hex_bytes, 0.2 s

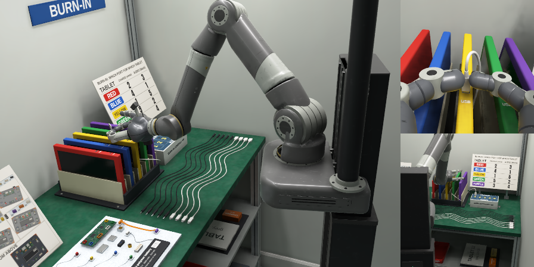R -362 618 1423, -89 20 40, 40 -5 92, 4, tips 0 -15 159, 30 95 176, 0 12 161, -30 121 160. Base. Camera 854, -2 41 91, 100 6 0

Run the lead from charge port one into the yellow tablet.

7F4802802800800800FF0800800800800800800800800800800800800800800800
